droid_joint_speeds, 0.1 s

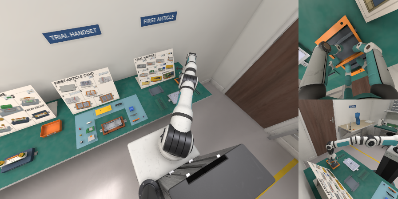R joints 44 82 23 0 75 45, 605 -527 40, 0 0 -100, 1 -100 0, 49, tips 0 -34 147, 31 -10 147, 19 26 147, -19 26 146, -31 -10 146. Torso joints 681. Base. Camera 9 154 817, 52 -24 -82, -41 -91 0

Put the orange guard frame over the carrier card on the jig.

[0.00, 0.00, 0.00, 0.00, 0.00, 0.00, 0.68, 0.000, 0.000, 0.000, 0.000, 0.000, 0.000, 0.000, 0.000, 0.000, 0.000, 0.000, 0.000, 0.000, 0.000, 0.000, 0.000, 0.000, 0.000, 0.00]
